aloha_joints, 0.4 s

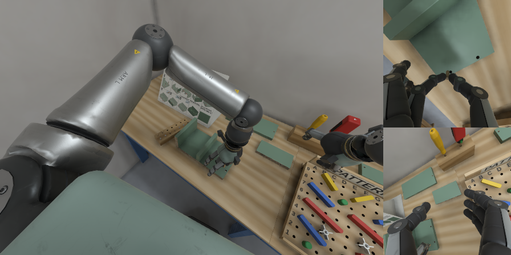R joints 126 54 -118 135 -70 -18 -70, 526 -239 233, 56 0 -83, -45 -84 -30, 67, tips 0 -43 144, 23 42 146, 0 42 147, -23 41 146. L joints 103 11 -114 111 -66 5 -41, 424 18 71, 0 1 -100, 66 -75 -1, 3, tips 0 12 145, 23 -78 144, 0 -9 147, -23 -78 145. Torso joints 717. Base. Camera 124 32 638, 57 28 -77, 43 -90 0
[1.798, 0.194, -1.993, 1.934, -1.150, 0.081, -0.710, 0.02, 0.000, 0.012, 0.145, 0.023, -0.078, 0.144, 0.000, -0.009, 0.147, -0.023, -0.078, 0.145, 2.200, 0.942, -2.058, 2.351, -1.218, -0.308, -1.223, 0.53, 0.000, -0.043, 0.144, 0.023, 0.042, 0.146, 0.000, 0.042, 0.147, -0.023, 0.041, 0.146, 0.717, 0.000, 0.000, 0.000]

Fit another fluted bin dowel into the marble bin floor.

[1.776, 0.150, -1.989, 1.908, -1.149, 0.069, -0.690, 0.00, 0.000, 0.004, 0.142, 0.023, -0.078, 0.144, 0.000, 0.001, 0.142, -0.023, -0.078, 0.145, 2.200, 0.940, -2.057, 2.351, -1.219, -0.308, -1.221, 0.54, 0.000, -0.043, 0.144, 0.023, 0.042, 0.146, 0.000, 0.042, 0.147, -0.023, 0.041, 0.146, 0.717, 0.000, 0.000, 0.000]
